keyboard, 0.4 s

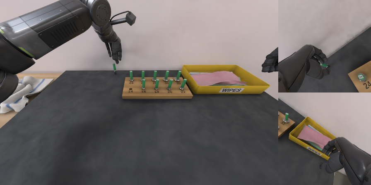R 417 147 248, 0 100 0, 5 0 100, 31, tips 15 24 124, 21 70 125, 4 70 125, -13 71 122, -28 72 109. L -108 198 459, 0 100 -1, -5 -1 -100, 21, tips 15 -29 125, 21 -65 125, 4 -65 125, -13 -66 121, -27 -67 109. Base. Head 0 22. Camera 306, 0 68 73, 100 0 0

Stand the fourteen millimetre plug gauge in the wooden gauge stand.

R> x1 L> a24 f10 w24 q2
